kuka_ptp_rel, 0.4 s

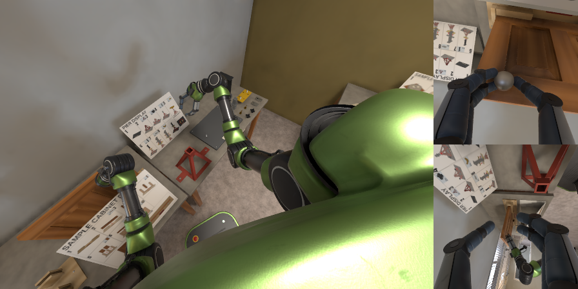R joints 11 30 88 54 -79 166, 676 -161 372, -1 63 -77, -91 -33 -27, 36, tips 0 -27 146, 12 26 146, -12 26 147. L joints -8 2 116 -51 -104 -62, 550 275 286, 58 20 -79, -41 91 -7, 21, tips 0 19 145, 12 -21 147, -12 -17 146. Torso joints 730. Base. Camera 94 -34 960, 45 -25 -86, -48 -88 0

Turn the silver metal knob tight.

R: PTP_REL {A1 0.01, A2 -0.03, A3 0.07, A4 0.01, A5 -0.02, A6 0.02}
R: GRIP(35.7)
L: PTP_REL {A1 -9.17, A2 5.90, A3 -21.53, A4 -31.51, A5 -2.06, A6 -8.63}
L: GRIP(6.2)
